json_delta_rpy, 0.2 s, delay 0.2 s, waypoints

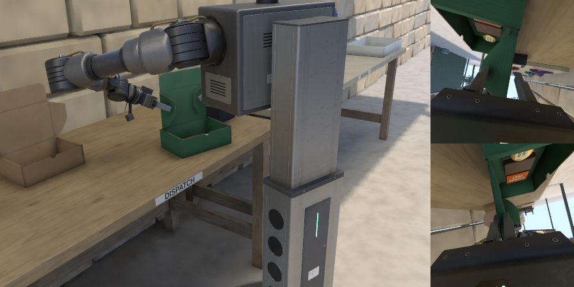R 560 -98 172, -4 87 -50, -100 -4 0, 8. L 545 82 171, 3 -87 -50, 100 4 0, 56. Base. Camera -861 831 645, 76 -53 -37, -58 -81 -3

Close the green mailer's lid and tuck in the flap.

{"right": {"position": {"x": -0.1, "y": 0.3, "z": -1.2}, "rotation": {"roll": -0.3, "pitch": -0.2, "yaw": -0.4}, "grip": 0.00}, "left": {"position": {"x": 9.4, "y": -26.3, "z": -0.4}, "rotation": {"roll": 0.0, "pitch": -0.1, "yaw": 0.2}, "grip": 0.15}}
